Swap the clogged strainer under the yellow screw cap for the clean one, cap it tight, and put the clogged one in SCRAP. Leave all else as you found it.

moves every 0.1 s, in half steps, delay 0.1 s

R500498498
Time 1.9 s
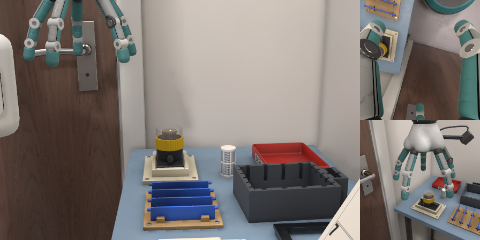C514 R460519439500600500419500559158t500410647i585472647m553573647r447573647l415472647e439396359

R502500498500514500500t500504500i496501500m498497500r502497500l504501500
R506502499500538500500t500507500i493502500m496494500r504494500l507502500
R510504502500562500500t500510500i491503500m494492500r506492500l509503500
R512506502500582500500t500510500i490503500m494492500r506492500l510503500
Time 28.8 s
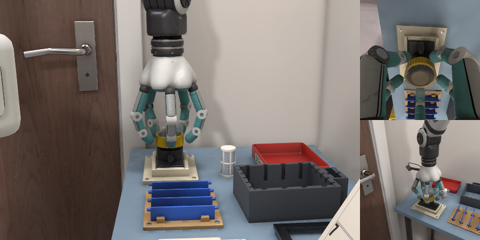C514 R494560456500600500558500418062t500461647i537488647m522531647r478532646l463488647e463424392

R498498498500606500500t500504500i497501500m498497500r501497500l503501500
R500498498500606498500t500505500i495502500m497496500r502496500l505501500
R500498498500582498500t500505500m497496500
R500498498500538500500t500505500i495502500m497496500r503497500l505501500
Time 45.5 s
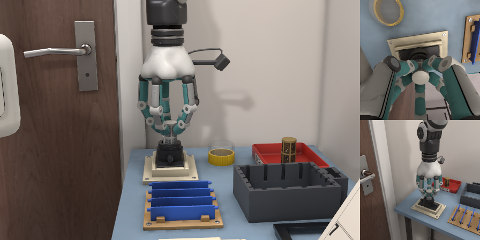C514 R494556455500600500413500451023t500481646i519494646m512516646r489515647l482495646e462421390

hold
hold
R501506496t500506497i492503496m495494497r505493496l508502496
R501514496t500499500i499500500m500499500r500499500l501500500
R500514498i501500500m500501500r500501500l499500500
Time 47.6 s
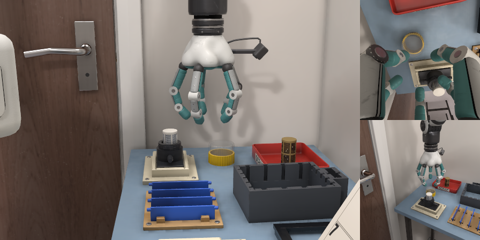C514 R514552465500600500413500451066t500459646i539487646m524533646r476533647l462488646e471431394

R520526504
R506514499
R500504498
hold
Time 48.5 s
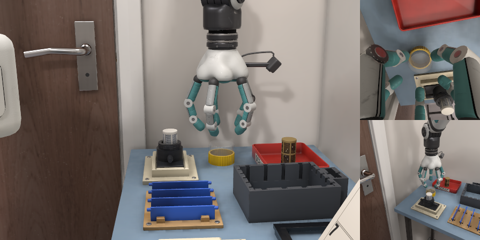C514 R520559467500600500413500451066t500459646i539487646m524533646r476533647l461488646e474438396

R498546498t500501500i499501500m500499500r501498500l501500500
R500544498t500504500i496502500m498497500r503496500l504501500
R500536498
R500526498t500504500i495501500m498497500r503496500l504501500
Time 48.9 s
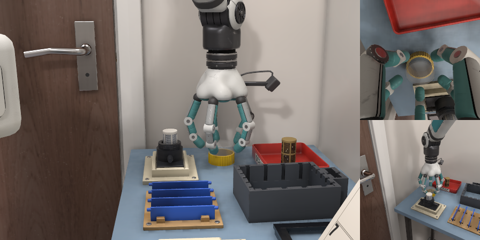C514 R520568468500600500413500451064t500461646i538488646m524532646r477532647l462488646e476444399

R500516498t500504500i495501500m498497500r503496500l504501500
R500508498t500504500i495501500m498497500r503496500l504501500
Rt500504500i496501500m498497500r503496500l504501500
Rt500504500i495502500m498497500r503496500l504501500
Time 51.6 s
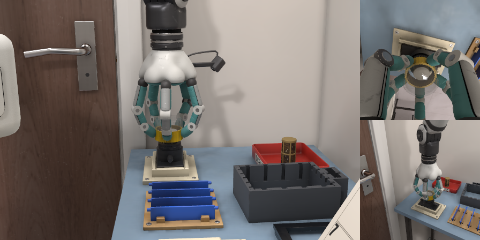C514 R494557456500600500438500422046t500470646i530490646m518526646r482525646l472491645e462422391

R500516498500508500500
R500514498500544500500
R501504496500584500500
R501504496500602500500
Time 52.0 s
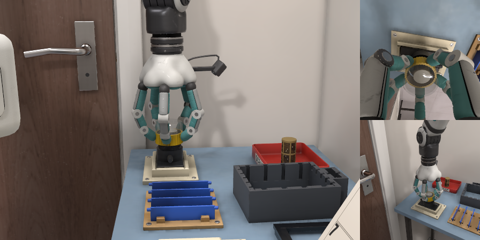C514 R494559456500600500428500431046t500470646i530490646m519526646r482525646l472491645e462423392

R500502498500606500500
R500500498502606500500
R500500498502606500500
R500500498500606500500
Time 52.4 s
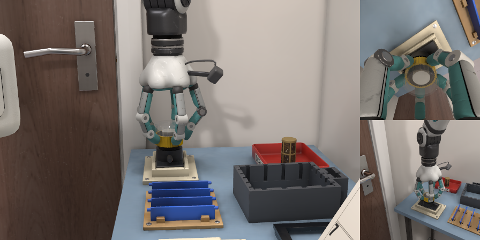C514 R494559456500600500400500502046t500470646i530490646m519526645r482525646l472491645e463424392

R500500498500606500500
R498500498500606500500
R499500496500606500500
R499502496500606500500
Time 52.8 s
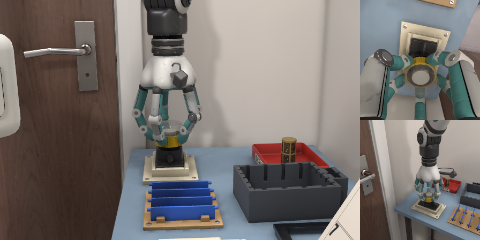C514 R494559456500600500431500573046t500470646i530490646m519526645r482525646l472491645e463424392

R499502496500608500500
R498500498500608500500
R498500498500606500500
R498502498500606500500
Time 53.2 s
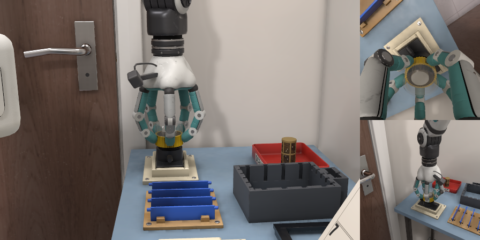C514 R494560455500600500505500600046t500470646i530490646m519526645r482525646l472491645e463424392

R498502498500606500500
R498500498500606500500m481469478r523470477
R498500498500606500500
R498500498500606500500
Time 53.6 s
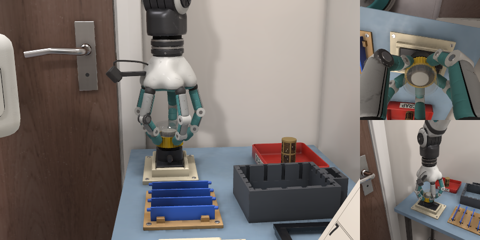C514 R494560455500600500575500566046t500470646i530490646m519526645r482525646l472491645e463423392

R498500498500606500500
R500500498500606500500
R500500498500606500500
R500500498500606500500
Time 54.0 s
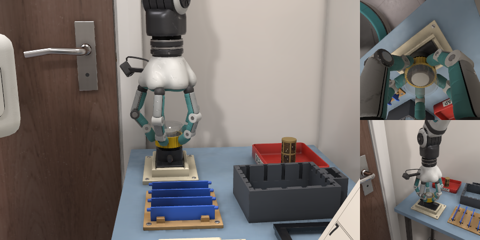C514 R494560455500600500600500493046t500470646i530490646m519526645r482525646l472491645e462423392

R500500498500606500500
R500502498500606500500t500522489i469512482m483473483r520473482l528508484
R500502498500606500500t500509496i486506494m492488494r509488494l513504495
R500500498500606500500t500499500i500500501m500500501r500500501l500500501
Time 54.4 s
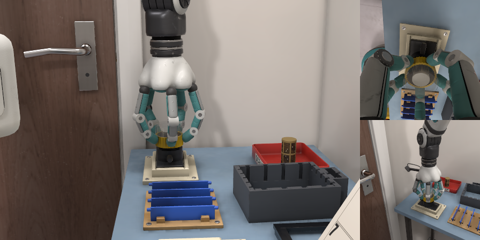C514 R494560456500600500565500424046t500470646i530490646m519526645r482525646l472491645e462424392

R500502498500606500500i501500500m500501500r500501500l499500500
R500502498500606500500
R500502498500578500500t500500499i500500499m500500499r500500499l500500499
R501502496500536500500t500498500i501500500m501501500r499501500l499499500
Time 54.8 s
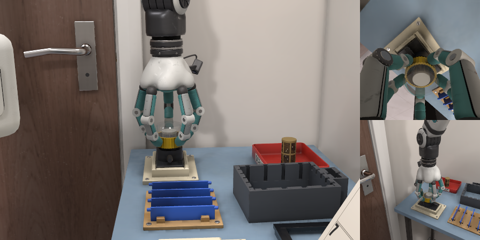C514 R494560456500600500490500400050t500468646i532489646m520528646r481527647l470491646e462424392

R501500496t500496500i503499500m502503500r498503500l497499500
Rt500496500r497503500l497498500
R500498498500472500500t500498500m501501500r498502500l498499500
R500498498502428500500t500499500r498502500l497499500
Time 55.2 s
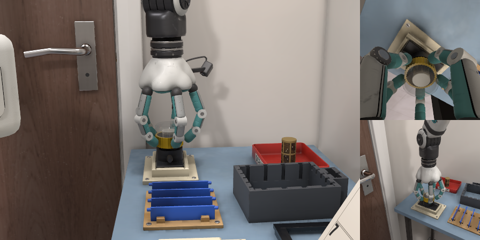C514 R494560456500600500475500403056t500464646i534488646m522530646r480529647l468490646e463424392

R500496498502402500500i501500500
R501496496500396500500t500499501m500500501l498499501
R501498496500394500500m500501501
R500498498500394500500
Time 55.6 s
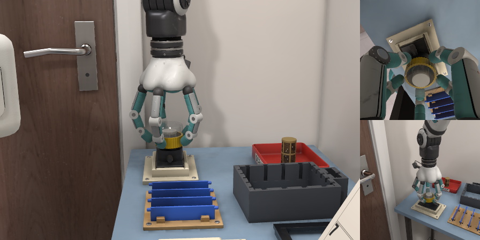C514 R494560456500600500538500407059t500463646i535488646m522530646r478531647l465489646e463424392

R500498498500394500500t500499500
R500498498500394500500
R501498496500394500500
R501498496500394500500
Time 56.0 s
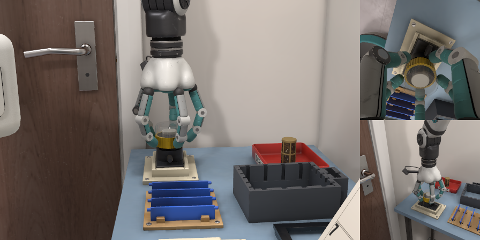C514 R494560456500600500593500463060t500462647i536488646m522531647r478531647l464488647e463424392

R500496498500396500500
R500496498500396500500
R500498498500394500500
R500498498500394502500l499500500
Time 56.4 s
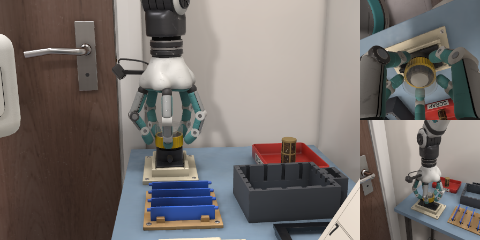C514 R494560456500600500592500540060t500462646i536488646m522531647r478531647l464488647e462424392

R500498498500394502500
R500498498500394500500
R501498496500394500500
R501498496500394500500
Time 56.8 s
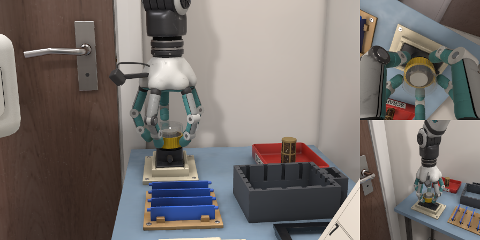C514 R494560456500600500535500594060t500462646i536488646m522531647r478531647l464488647e463424392

R500498498502394500500
R500498498502394500500
R500496498500396500500
R500496498500396500500
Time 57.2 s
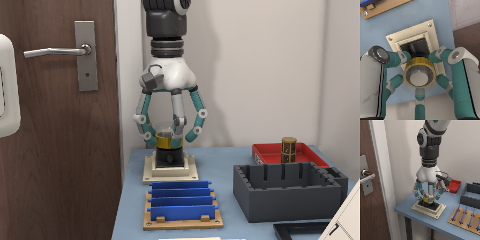C514 R494560456500600500457500590060t500462646i536488646m522531647r478531647l463488647e463424392

R500498498500394500500
R501498496500394500500
R501498496500394500500
R500498498500394500500t500503500i498501500m498497500r502497500l503501500
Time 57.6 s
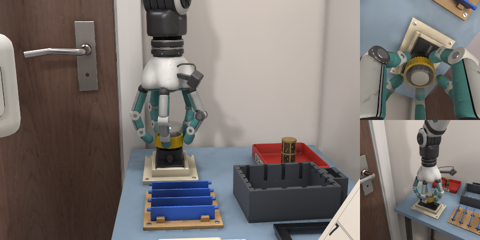C514 R494560456500600500406500533060t500462646i536488646m522531647r478531647l463488647e463424392

R500498498502394500500t500505500i496502500m497495500r503496500l505502500
R498498498502410500500r503496500
R501498496500452500500t500505500i496502500m497495500r503496500l505502500
R500498498t500502500i496501500m497495500r503496500l505502500
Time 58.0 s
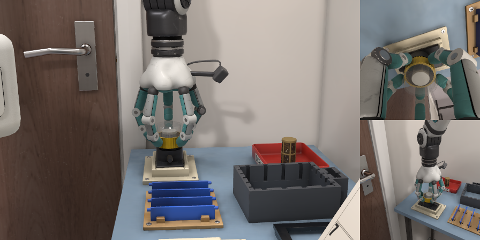C514 R494560456500600500409500459052t500466647i533489646m520527647r480528647l467489647e463424392

Rt500499500i496501500m499499500r500499500l501500500
Rt500504499i496501499m496495498r503496498l505502498
R500498498502504500500t500516494i482506491m487483490r512484491l519506491
R500498498502514500500t500525488i469510482m480472480r519473482l532511481
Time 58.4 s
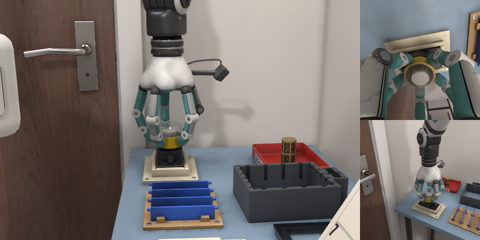C514 R494560455500600499411500454050t500466647i531490647m519526648r481526647l468490647e463424392

R500498498500536500500t500528485i465511477m477468475r522469477l537512477
R500498498500568500500i466511478l536511477
R500498498500594500500m477470477l536510478
R500498498500604500500r520470478l536509478
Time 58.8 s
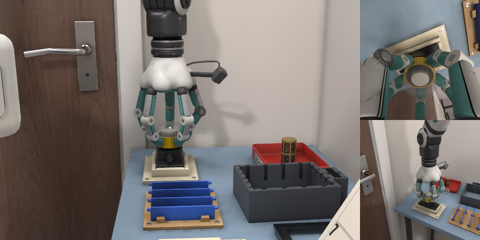C514 R494560456500600500402500481046t500469646i529490645m518524646r483525646l470492646e463424392

R500498498500604500500i467512479
R500498498500604500500
R500498498500604500500
R500498498500604500500
